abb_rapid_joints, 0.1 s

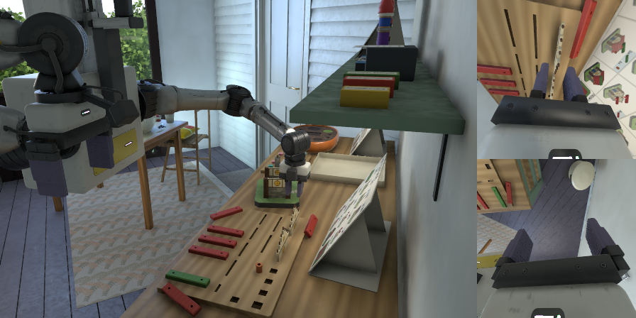R joints 16 119 3 125 124 -89 31, 312 -413 501, 0 0 -100, 0 -100 0, 94. L joints 79 56 -98 96 81 -74 123, 524 345 154, 0 0 -100, 99 -14 0, 28. Torso joints 556. Base. Camera 664 -821 690, -26 91 -34, 96 27 -2
T_ROB_R: MoveAbsJ [15.7,119.3,2.9,124.8,124.4,-89.3,31.3], vmax, fine, tool0;
T_ROB_R: g_MoveTo 94.0;
T_ROB_L: MoveAbsJ [78.6,55.9,-97.8,95.6,81.5,-73.7,123.2], vmax, fine, tool0;
T_ROB_L: g_MoveTo 27.8;
Set_torso [555.8];
Set_base [0.0,0.0,0.0];

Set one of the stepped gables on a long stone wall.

T_ROB_R: MoveAbsJ [15.7,119.3,2.9,124.9,124.5,-89.3,31.3], vmax, fine, tool0;
T_ROB_L: MoveAbsJ [77.0,54.0,-97.6,94.0,81.1,-72.6,126.0], vmax, fine, tool0;
Set_base [-0.1,-0.1,0.0];
